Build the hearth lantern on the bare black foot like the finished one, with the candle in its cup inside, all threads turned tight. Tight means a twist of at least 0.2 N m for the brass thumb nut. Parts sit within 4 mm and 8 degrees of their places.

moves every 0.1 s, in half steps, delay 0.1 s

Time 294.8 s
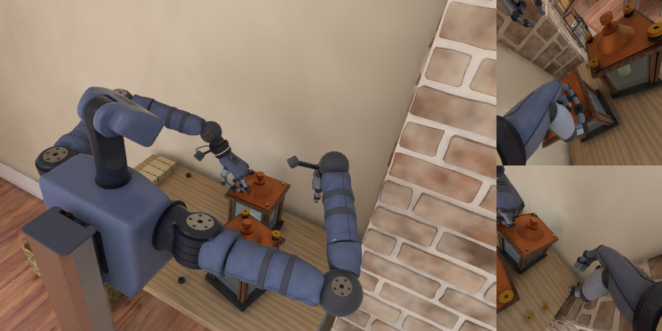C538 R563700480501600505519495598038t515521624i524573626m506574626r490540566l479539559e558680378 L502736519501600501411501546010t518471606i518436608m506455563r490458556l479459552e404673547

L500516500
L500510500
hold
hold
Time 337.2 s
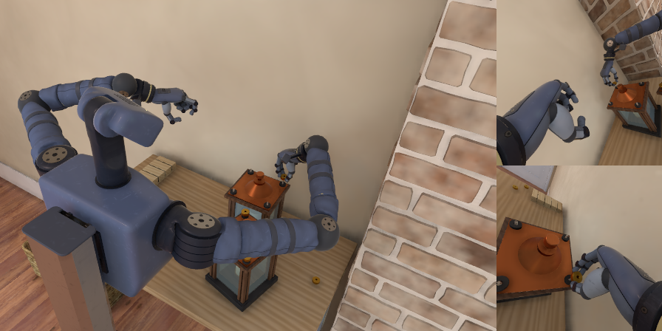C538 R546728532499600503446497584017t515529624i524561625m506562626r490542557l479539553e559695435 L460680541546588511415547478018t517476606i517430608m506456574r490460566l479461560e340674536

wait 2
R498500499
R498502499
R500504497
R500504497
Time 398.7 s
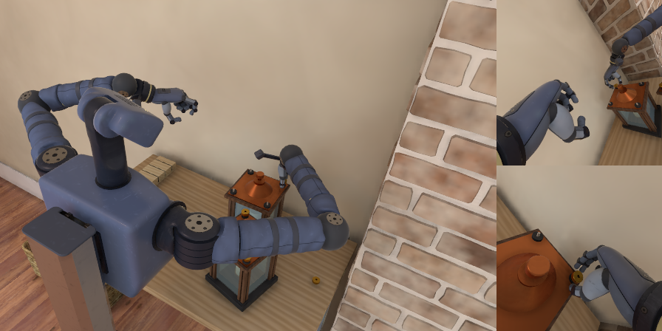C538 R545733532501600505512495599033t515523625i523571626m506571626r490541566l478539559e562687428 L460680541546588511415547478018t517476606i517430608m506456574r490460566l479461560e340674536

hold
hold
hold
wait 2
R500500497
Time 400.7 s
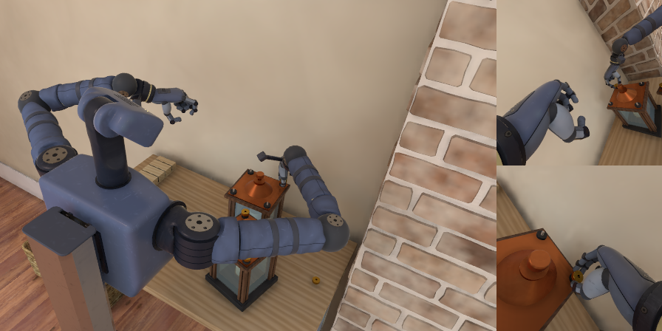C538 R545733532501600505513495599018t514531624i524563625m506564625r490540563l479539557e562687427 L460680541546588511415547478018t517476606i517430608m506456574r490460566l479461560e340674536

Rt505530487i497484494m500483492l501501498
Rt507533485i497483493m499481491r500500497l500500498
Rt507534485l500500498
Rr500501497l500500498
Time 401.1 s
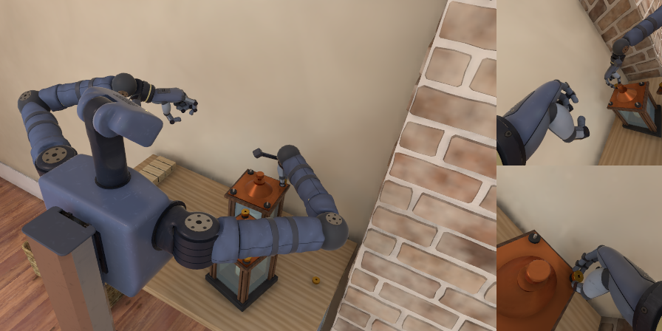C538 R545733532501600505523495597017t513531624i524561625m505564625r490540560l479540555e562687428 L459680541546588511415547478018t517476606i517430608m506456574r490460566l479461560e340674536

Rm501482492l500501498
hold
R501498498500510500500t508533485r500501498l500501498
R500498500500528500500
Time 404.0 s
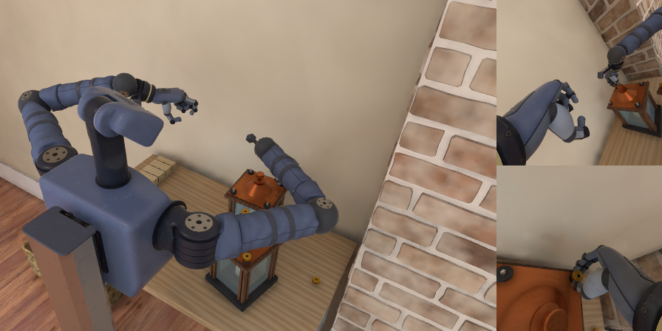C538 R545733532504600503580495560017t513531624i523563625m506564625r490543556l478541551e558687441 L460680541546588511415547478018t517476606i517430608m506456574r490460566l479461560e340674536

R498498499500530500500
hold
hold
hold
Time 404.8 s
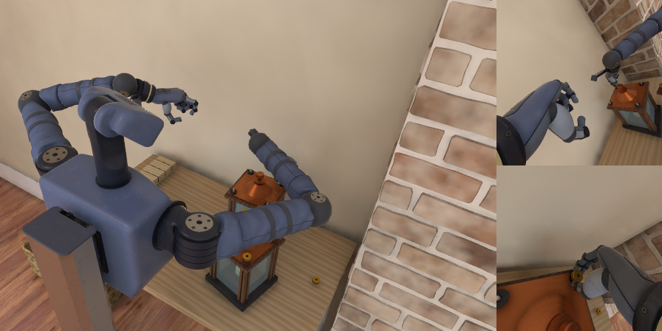C538 R545733532505600502594495534017t512531624i523563625m507564625r490543556l478541551e554688449 L460681542546588511415547478018t517476606i517430608m506456574r490460566l479461560e340674536

hold
hold
R500498497500514500500t504530486m499481490
R498498496500522500500t501529487m499481491
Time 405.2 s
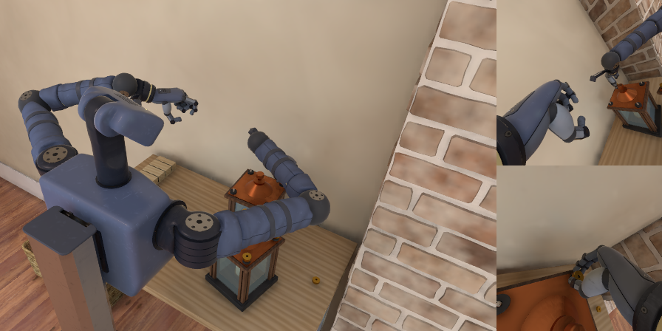C538 R545733532505600502595495530014t522534623i523562625m507564625r490543556l478541551e553688451 L460681542546588511415547478018t517476606i517430608m506456574r490460566l479461560e340674536

R498498496500516500500
R499498494500508500500
hold
Rt502530486i498483493
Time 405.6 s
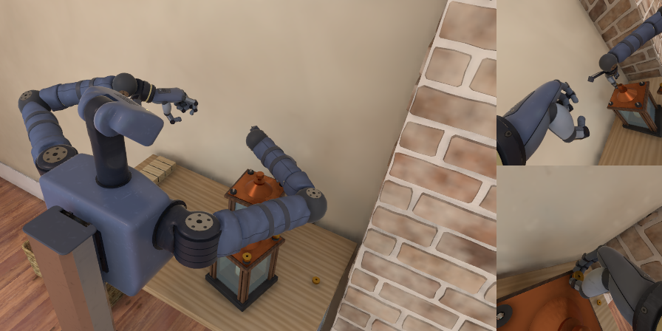C538 R545733533505600502597495523015t521533623i523561625m507564625r490543556l478541551e552688452 L460681542546588511415547478018t517476606i517430608m506456574r490460566l479461560e340674536

hold
Rt501530486
Rt500523491i498487495m499485493
Rt500508498i499496499m500494498
Rt500499500i499501500m500501500
Rt500498500i499502500m500502500
Rt500497500i499503500m500503500
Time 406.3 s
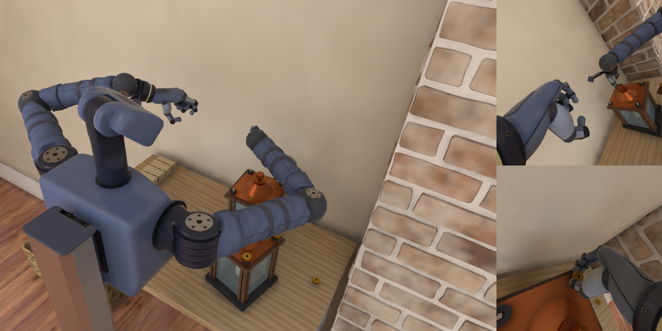C538 R545733532505600501597495523017t520532624i524562625m507566626r490543556l478541551e552688452 L460681542546588511415547478018t517476606i517430608m506456574r490460566l479461560e340674536

R500500497t500496500i500503500m500503500
Rt497492500i500506499m499505499r500500503l500500503
Rt496494500i500507499m499503499r500499504l500499503
Ri500505500r500498507l501498506
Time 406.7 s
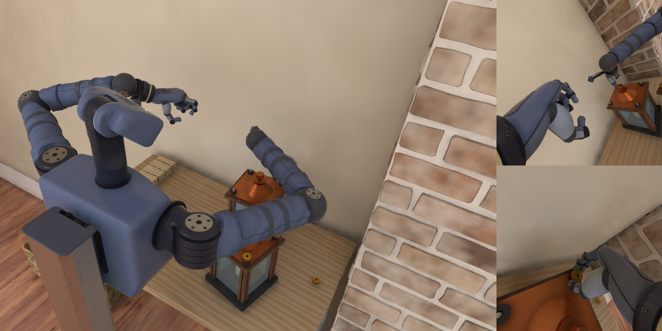C538 R545733532505600501597495522029t519526624i524568625m507571625r490542557l478541552e552688452 L460680541546588511415547478018t517476606i517430608m506456574r490460566l479461560e340674536

R500500500t497498500i500501500r500499504l500499504
R500500500500496500500i500499501r500500504l500500503
R501500498500474500500m500499500r500500502l500500502e514490478
R501500498500446500500r500500502
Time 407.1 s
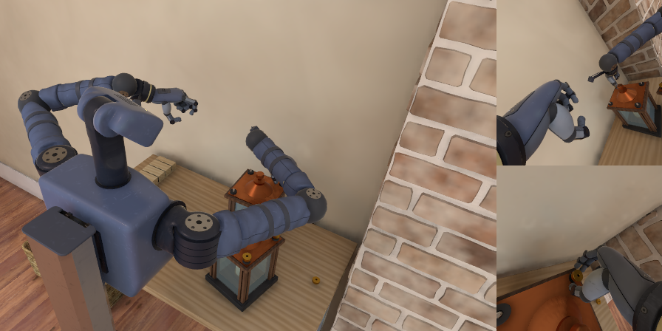C538 R545733532505600501597495524033t516523624i524571625m506572625r490541563l478540557e552688452 L460680541546588511415547478018t517476606i517430608m506456574r490460566l479461560e340674536

R502498497500420500500r500500502
R501500496500404500500r500500502l501500501
R501500496502398501500r500499501e531496414
R501498498502400501500r500499501
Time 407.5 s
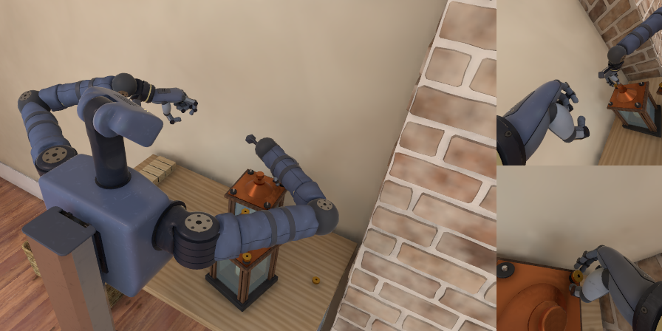C538 R545733532504600503563495577033t516523624i524571626m506571625r490541566l479540559e560687434 L460680541546588511415547478018t517476606i517430608m506456574r490460566l479461560e340674536

R503498500502412501500
R502498501502430501500
R502498501502460501500l500499501
R502498501502486501500
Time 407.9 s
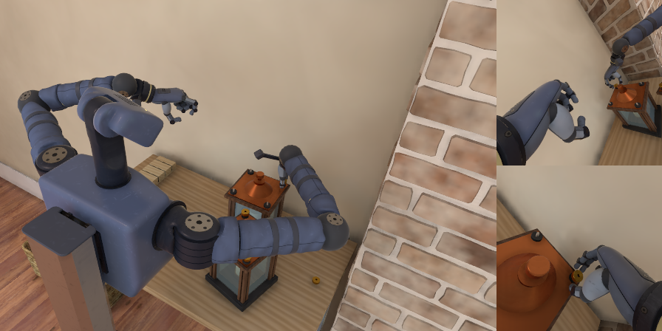C538 R545733532501600505509495599033t516523624i524571626m506571625r490540566l479540559e562687427 L460680541546588511415547478018t517476606i517430608m506456574r490460566l479461560e340674536

hold
hold
Rt499502501i500495500m500497501
Rt499504501i500494500m500496501
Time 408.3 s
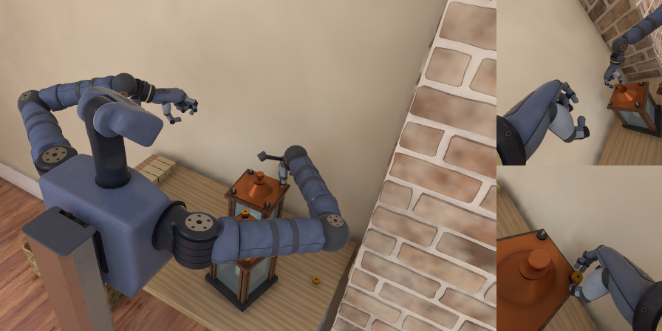C538 R545732532500600506507494600033t515523624i524571626m506571625r490540566l479539560e562687427 L459680541546588511415547478018t517476606i517430608m506456574r490460566l479461560e340674536

Ri500494499m500495500
Rt500505500i500493500m500494500
Rt500506500i500494500m500494500
Rt500506500i499500500m500499500
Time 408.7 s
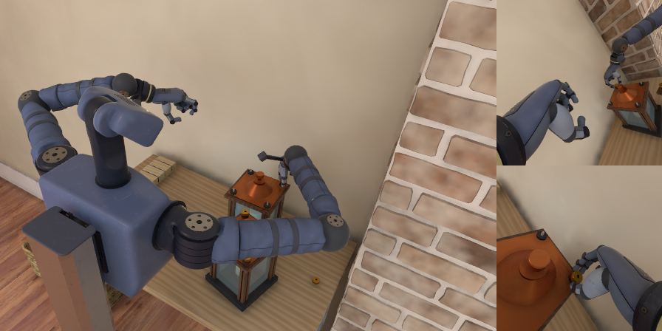C538 R545732532500600506507494600021t515528625i524563626m506565626r490540566l479539560e562687427 L460680541546588511415547478018t517476606i517430608m506456574r490460566l479461560e340674536

Rt501505498i499496498m500496498
Rt502519493i498489496m500490495r500500498l500501498
Rt504531487i498482494m499483492r500500497l501500497
Rt504535484i497480492m499481491l501500497
R498500499500502500500t504534485i497481493r500500497l501500497
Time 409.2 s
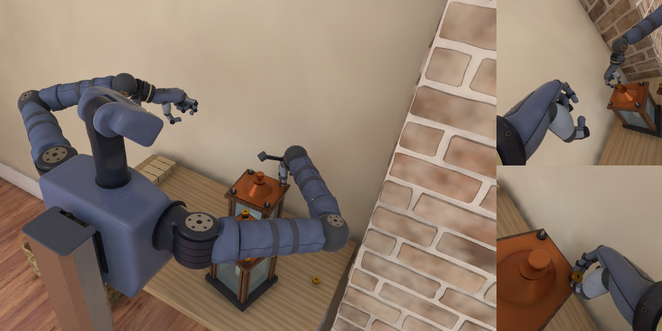C538 R546733532500600505507495600017t515530624i524562625m506563625r490540565l479539558e562687427 L460680541546588511415547478018t517476606i517430608m506456574r490460566l479461560e340674536

R498500499500518500500i496482493r500500497
R498500499500532500500l500500498
R500500500500526500500r500500497l500500498
hold
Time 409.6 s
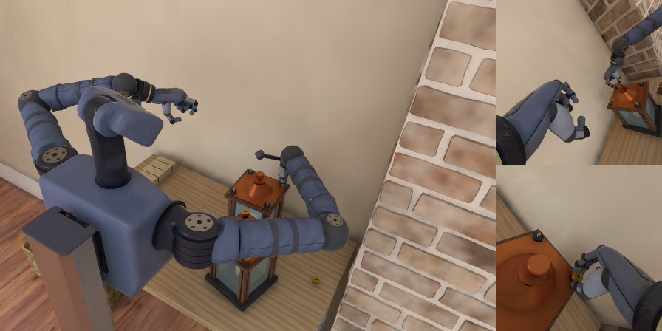C538 R545733532501600505519495598016t512531624i525560625m506563625r491540561l479539555e562687428 L460680541546588511415547478018t517476606i517430608m506456574r490460566l479461560e340674536

Rt509534485r500500497l500501498
hold
hold
Rt510534484r499501499l500501499
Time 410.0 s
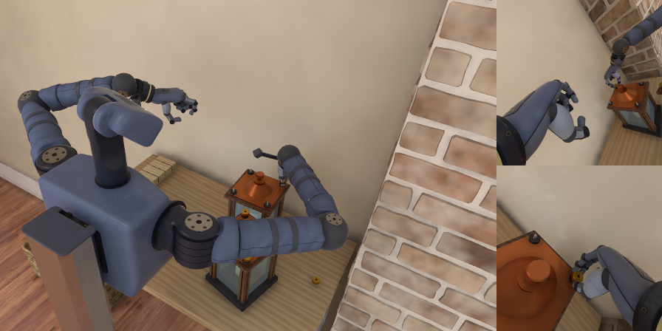C538 R545733532501600505523495597016t511531624i525560625m506563625r491540558l479540553e562687428 L459680541546588511415547478018t517476606i517430608m506456574r490460566l479461560e340674536

R501500498500504500500
R501500498500518500500e498492509
R501500498500530500500t511534485r500501499l500501499
R503500500498524499500
hold
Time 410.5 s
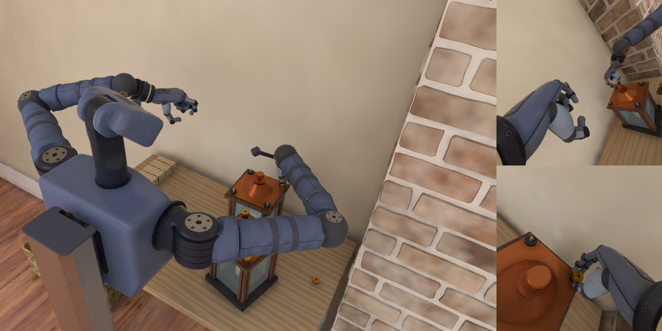C538 R545733532502600505536495593016t510531623i525560625m506564625r490541557l478541552e561686430 L459680541546588511415547478018t517476606i517430608m506456574r490460566l479461560e340674536

R504500498500504500500t514534485m499480491r500502499
hold
Rt515534484
hold
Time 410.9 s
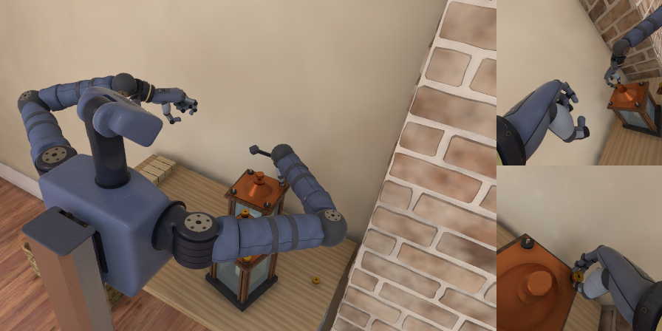C538 R545733532502600505538495592015t509531623i525559625m506564625r490543556l478542551e561686430 L459680541546588511415547478018t517476606i517430608m506456574r490460566l479461560e340674536

hold
R504500498500512500500t516534484i495483492
R503500500500522500500
R503500500500518500500
R504500498t517534484i497482493
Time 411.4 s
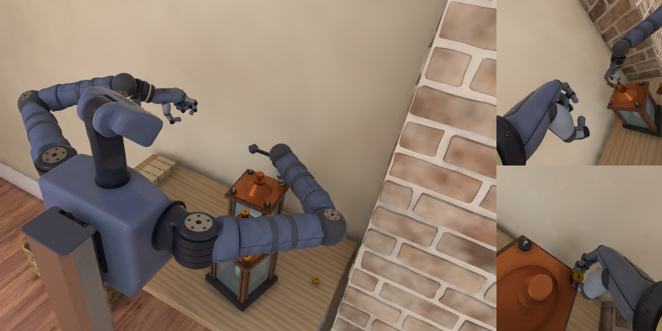C538 R545733532502600505546494589016t510531623i523560625m505564625r490543556l478542551e561686432 L459680541546588511415547478018t517476606i517430608m506456574r490460566l479461560e340674536

hold
hold
hold
Rt517534483i495481492m500480490
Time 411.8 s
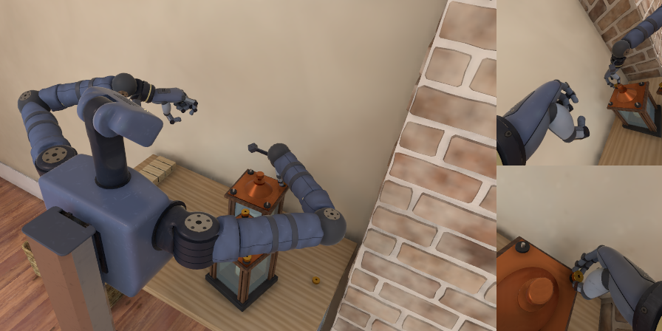C538 R545733532502600505547494588016t511531624i525560625m506564625r490543556l478542551e561686432 L459680541546588511415547478018t517476606i517430608m506456574r490460566l479461560e340674536

R503500500500504500500
R503500500500514500500
R501500498500522500500
R497500498500518500500
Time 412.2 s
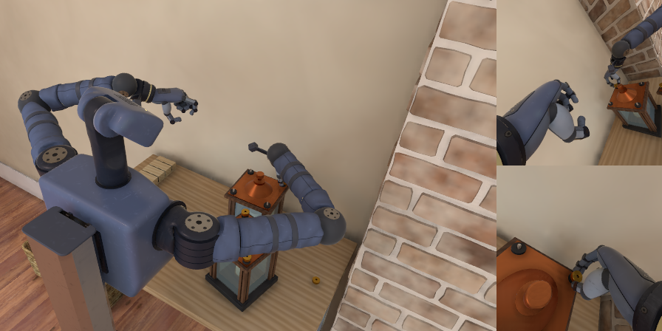C538 R546733532503600505554494584017t513530624i522562626m509563625r490543556l478542551e561687433 L460680541546588511415547478018t517476606i517430608m506456574r490460566l479461560e340674536

hold
hold
hold
Rt510521493i499488496m498489496
Rt501502500i500499500m500499500
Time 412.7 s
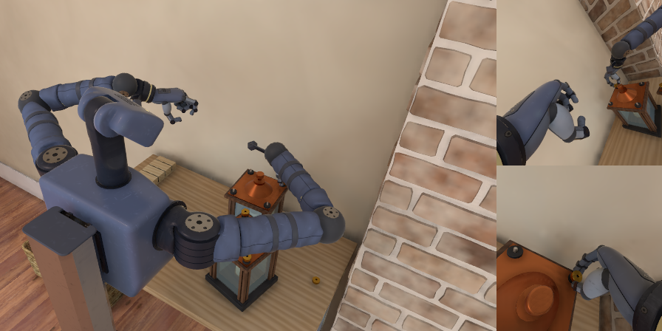C538 R546733532503600505556494582017t513530624i522562626m509563625r490543556l478542551e560687433 L460680541546588511415547478018t517476606i517430608m506456574r490460566l479461560e340674536

Rt500499500i500501500m500501500
Rt501497500i499502500m500502500
Rt501496499i499503499m500503499
Rt502493500i499507499m500506499r500499502l500499501
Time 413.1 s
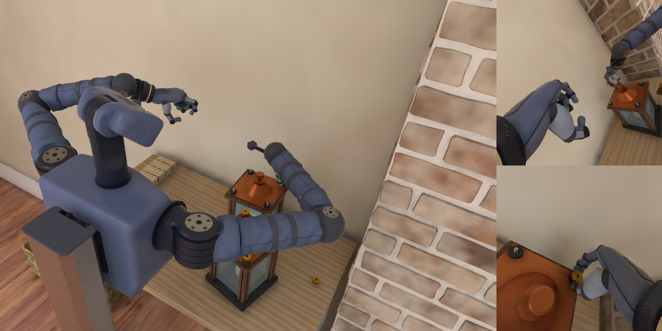C538 R545733532503600505557494582024t512527624i522565626m509567626r490543556l478542551e560687434 L460680541546588511415547478018t517476606i517430608m506456574r490460566l479461560e340674536

Rt502491500i500512499m499511499r500500504l501498503
Ri501509500m499508500r500499503l501498506
Rt501497500i501504500m499503500r500498506l500500504
Rm499499500r500499504l500499503
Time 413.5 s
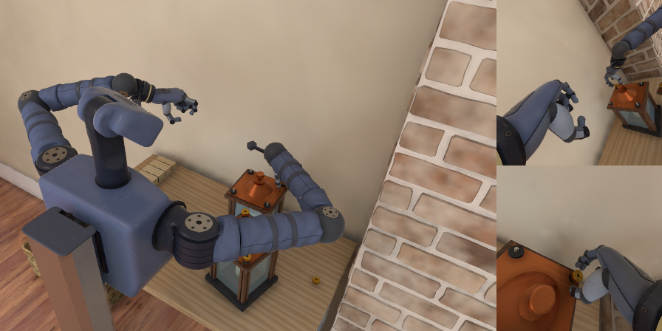C538 R545733532503600505557494582042t514519624i523576625m508576625r490542560l479540555e560687434 L460680541546588511415547478018t517476606i517430608m506456574r490460566l479461560e340674536

R500496500r500501504l500500502
R502492501r500500502
R502482501r500500502l500500502
R500468500m499500500
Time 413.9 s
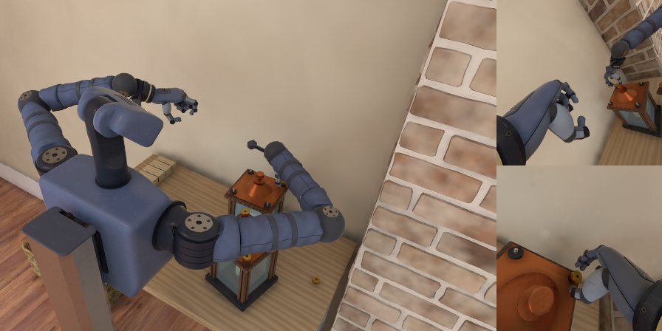C538 R545732532503600505557494582041t514519624i523575625m507575625r490541564l478540558e560686434 L460680541546588511415547478018t517476606i517430608m506456574r490460566l479461560e340674536

R504462495r500499501
R508464486498498499500r500499501
R513478472499496502500l501500501
R522504454499492502500e514492444
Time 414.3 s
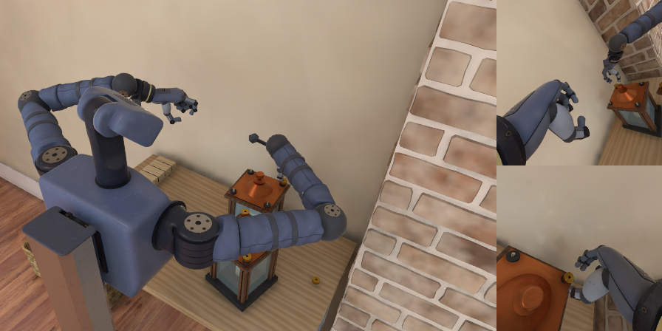C538 R547724530503600504556494583041t514519624i523575625m506575625r490540566l478539559e561684433 L459680541546588511415547478018t517476606i517430608m506456574r490460566l479461560e340674536

R532528437500490500500
R537542423500488500500
R540552415500486500500
R540556415500486500500
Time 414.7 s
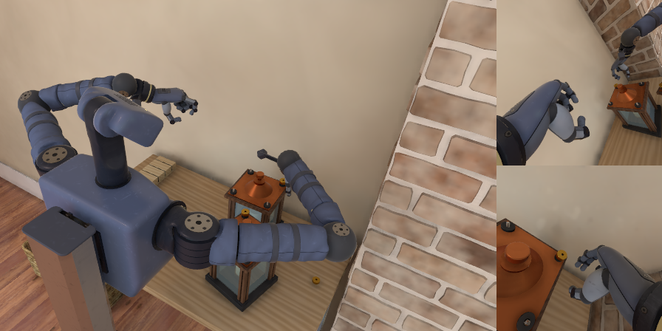C538 R555732513503600505548495588041t514519624i523575625m506575625r490540566l479539560e564685411 L460680541546588511415547478018t517476606i517430608m506456574r490460566l479461560e340674536

R539556417499486502500
R539554417499486502500
R540552415500488500500
R540554415500488500500
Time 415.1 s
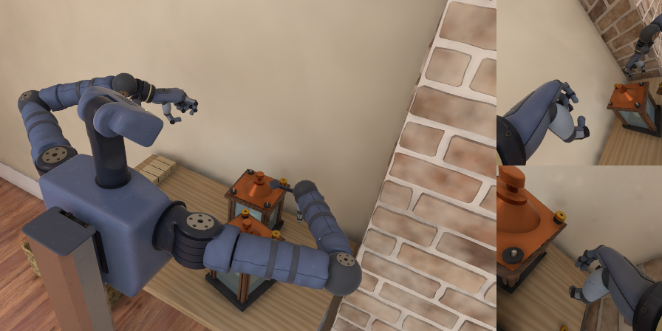C538 R562743497502600504540495592041t514519624i523575625m506575625r490540566l479539560e563686395 L460680541546588511415547478018t517476606i517430608m506456574r490460566l479461560e340674536

R540554415500486500500
R540554415500486500500
R538556421500488500500
R534558431500490500500
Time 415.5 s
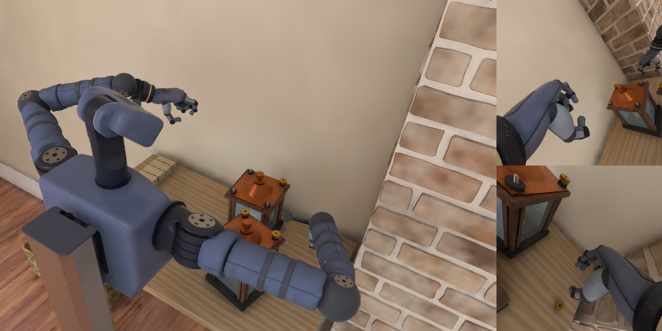C538 R571755478502600505530495595041t514519624i523575625m506575625r490540566l479539560e558684378 L460680541546588511415547478018t517476606i517430608m506456574r490460566l479461560e340674536

R527562443497490500500
R517568463
R509570482500496500500
R505564494
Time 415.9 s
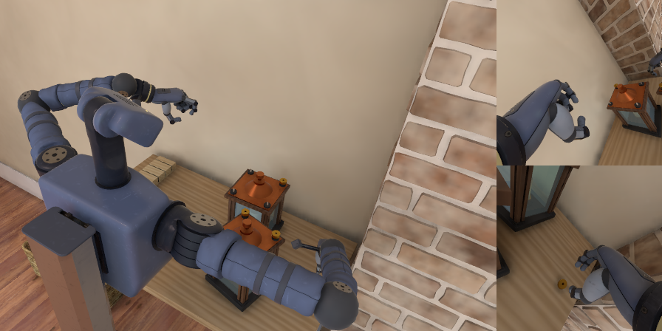C538 R576769468501600504525496597041t514519624i523575625m506575625r490540566l479539560e555684373 L460680541546588511415547478018t517476606i517430608m506456574r490460566l479461560e340674536

R501552498
R497536500
R497520500
R500506500
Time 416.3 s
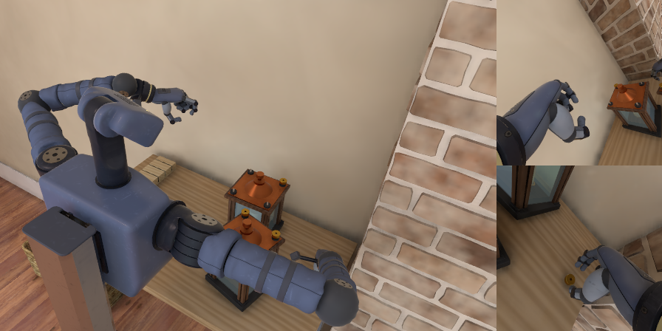C538 R576779467501600504524496597041t514519624i523575625m506575625r490540566l479539560e557687377 L460680541546588511415547478018t517476606i517430608m506456574r490460566l479461560e340674536

hold
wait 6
R500506500
R500512500
R500518500
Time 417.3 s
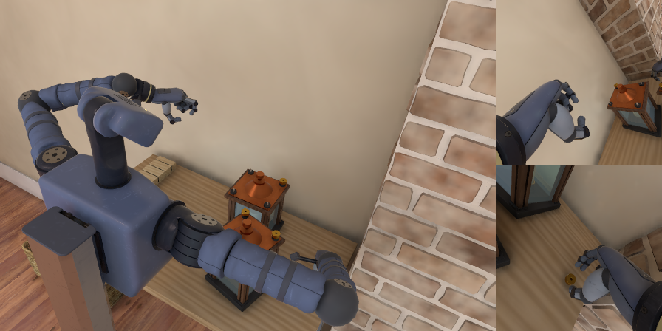C538 R576780467501600504524495597041t514519624i523575625m506575625r490540566l479539560e557687378 L460680541546588511415547478018t517476606i517430608m506456574r490460566l479461560e340674536

R500520500
R500520500
R500520500
R500518500
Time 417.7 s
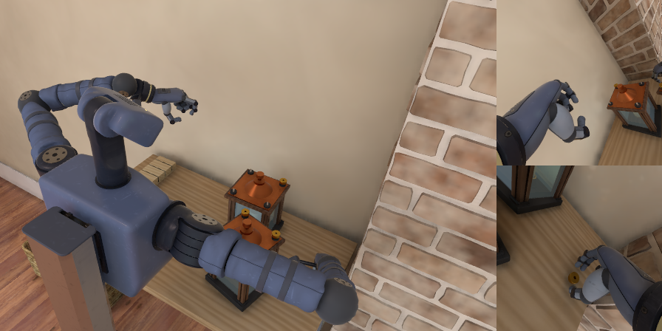C538 R576784467501600504524496597041t514519624i523575625m506575625r490540566l479539560e558689380 L460680541546588511415547478018t517476606i517430608m506456574r490460566l479461560e340674536

R500512500
hold
hold
R500500500
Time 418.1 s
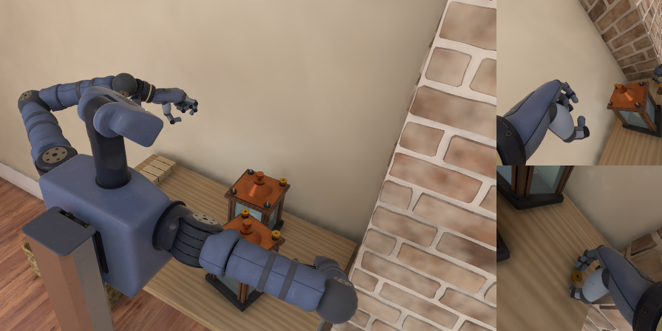C538 R576787467501600504524496597041t514519624i523575625m506575625r490540566l479539560e558690381 L460680541546588511415547478018t517476606i517430608m506456574r490460566l479461560e340674536

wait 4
Rt501504500i501496500m500496500
hold
Ri500496500m500496500
Rt500503500i500496500m500496500
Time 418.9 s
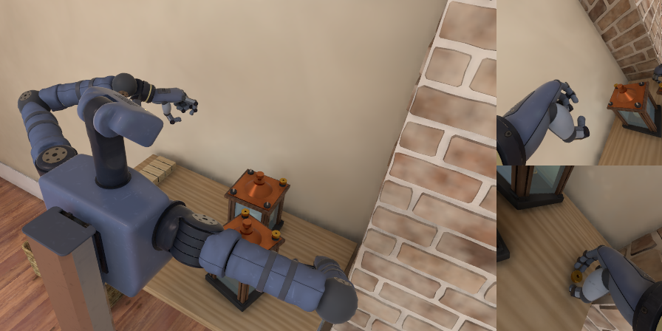C538 R576787467501600504524496597034t515522624i524572625m506571625r490540566l479539560e558690381 L460680541546588511415547478018t517476606i517430608m506456574r490460566l479461560e340674536

Ri500496500m500496500
Rt500502500i500496500m500496500
Rt500502500i500496500m500496500
Rt500503500i500496500m500496500
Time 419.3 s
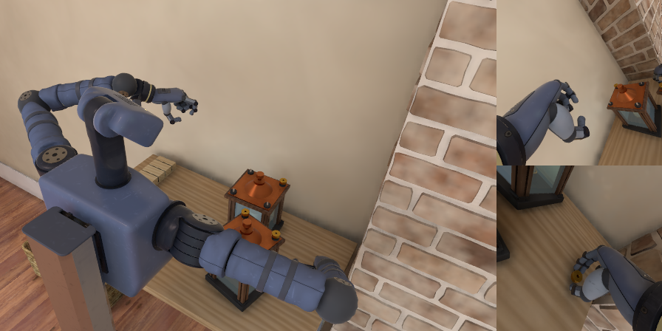C538 R576787467501600504524496597027t515525624i524567625m506567625r490540566l479539560e558690381 L460680541546588511415547478018t517476606i517430608m506456574r490460566l479461560e340674536

Ri500496500m500496500
Rt500503500i500496500m500496500
Rt500503500i500495500m500496500
Rt500499500i499500500m501500500
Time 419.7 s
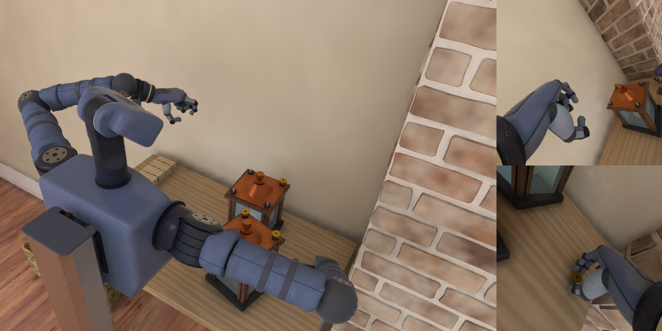C538 R576787467501600504524496597021t515526624i524562626m506562625r490540566l479539560e558690381 L460680541546588511415547478018t517476606i517430608m506456574r490460566l479461560e340674536

Rt500507499i499497499m500498499r500500499l500500499
Rt501515496i499494498m500495497r500500497l500500497
Rt502520494i499491497m499492496
Rr500500497l501500497
R500494500t502518495i498490497m500490497r500500497l501501498
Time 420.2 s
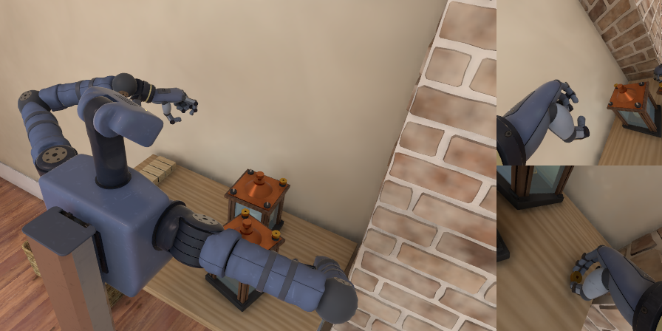C538 R576787467501600504524496597019t515528624i524562625m506562625r490540564l479539557e558690381 L460680541546588511415547478018t517476606i517430608m506456574r490460566l479461560e340674536

R500484500l501501498
R500470500503500500500r500500497l500500498
R500456500l500500498
R498454499500500500500t501519494m499491496r500500497l500500498
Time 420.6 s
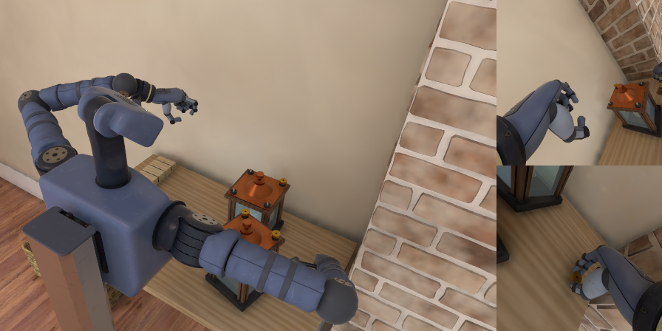C538 R576782467502600505524494597018t515528624i524562625m507561625r491540560l479540555e557688378 L460680541546588511415547478018t517476606i517430608m506456574r490460566l479461560e340674536

R498464499
R500478500r499501498l500501498
hold
hold
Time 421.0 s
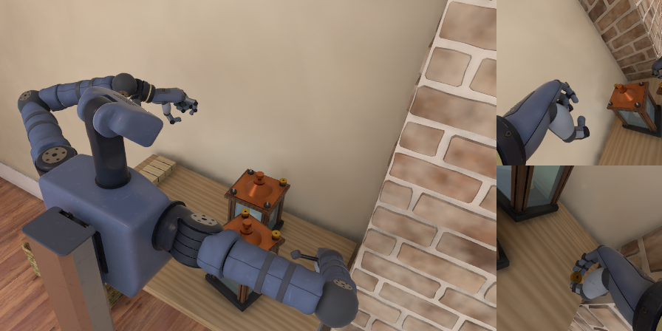C538 R576776467502600505524495597018t515528624i524562625m506561625r491540558l479540553e556686376 L459680541546588511415547478018t517476606i517430608m506456574r490460566l479461560e340674536

Rr500501499l500501499
hold
Rr500501499l501499501
hold
hold
Rl501499501
Rl501499501
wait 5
R496490502500496500500
